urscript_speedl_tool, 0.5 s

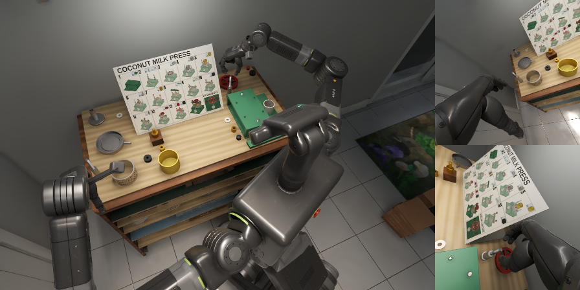R 71 802 931, 0 100 0, -95 0 30, 33, tips 15 23 124, 24 71 125, 6 71 125, -10 40 66, -22 39 59. L -324 657 285, 0 100 0, 59 0 -81, 96, tips 15 12 123, 21 -106 124, 4 -106 125, -13 -107 122, -28 -104 102. Base. Camera 977, 1 83 55, 100 -1 0

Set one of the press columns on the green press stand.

speedl(in_tool([0.002, -0.002, 0.031, 0.00, 0.00, 0.00]), a=5) # right
rq_move(167) # right
set_thumb([0.000, 0.000, 0.000]) # right
set_index([0.000, 0.000, 0.000]) # right
set_middle([0.000, 0.000, 0.000]) # right
set_ring([0.000, 0.000, 0.000]) # right
set_little([0.000, 0.000, 0.000]) # right
speedl(in_tool([0.001, 0.001, 0.000, 0.00, 0.00, 0.00]), a=5) # left
rq_move(0) # left
set_thumb([0.000, 0.000, 0.000]) # left
set_index([0.000, 0.000, 0.000]) # left
set_middle([0.000, 0.000, 0.000]) # left
set_ring([0.000, 0.000, 0.000]) # left
set_little([0.000, 0.000, 0.000]) # left
set_base([0.000, 0.000, 0.000])
